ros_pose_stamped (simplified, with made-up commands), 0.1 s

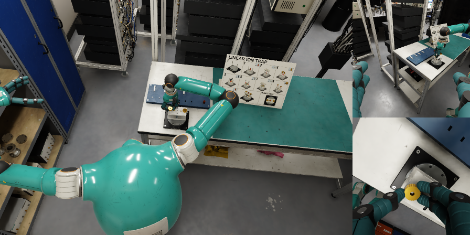R 392 -293 120, 0 0 -100, 24 -97 0, 16, tips 0 -17 145, 12 16 146, -12 16 146. L 418 318 450, 35 -87 -34, -92 -38 2, 126, tips 0 75 145, 12 -74 147, -12 -74 147. Base. Camera -393 -2 1272, 51 -22 -83, -32 -95 5
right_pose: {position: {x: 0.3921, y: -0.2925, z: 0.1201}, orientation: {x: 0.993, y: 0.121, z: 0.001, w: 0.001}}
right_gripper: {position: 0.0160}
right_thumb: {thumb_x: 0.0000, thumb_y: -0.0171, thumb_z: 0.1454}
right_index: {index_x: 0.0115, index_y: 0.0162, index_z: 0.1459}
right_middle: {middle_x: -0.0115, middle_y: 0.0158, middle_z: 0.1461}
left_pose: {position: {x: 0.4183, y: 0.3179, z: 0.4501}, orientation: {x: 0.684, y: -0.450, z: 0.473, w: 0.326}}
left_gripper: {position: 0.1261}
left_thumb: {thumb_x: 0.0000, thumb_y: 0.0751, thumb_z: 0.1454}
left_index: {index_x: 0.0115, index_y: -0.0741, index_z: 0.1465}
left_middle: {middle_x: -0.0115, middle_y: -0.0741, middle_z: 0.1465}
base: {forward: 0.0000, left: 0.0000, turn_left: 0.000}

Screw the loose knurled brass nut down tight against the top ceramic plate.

right_pose: {position: {x: 0.3942, y: -0.2933, z: 0.1201}, orientation: {x: 0.993, y: -0.118, z: 0.001, w: 0.001}}
right_gripper: {position: 0.0013}
right_thumb: {thumb_x: 0.0000, thumb_y: -0.0091, thumb_z: 0.1427}
right_index: {index_x: 0.0115, index_y: 0.0108, index_z: 0.1442}
right_middle: {middle_x: -0.0115, middle_y: 0.0108, middle_z: 0.1445}
left_pose: {position: {x: 0.4189, y: 0.3179, z: 0.4498}, orientation: {x: 0.684, y: -0.450, z: 0.473, w: 0.326}}
base: {forward: -0.0001, left: -0.0001, turn_left: 0.000}
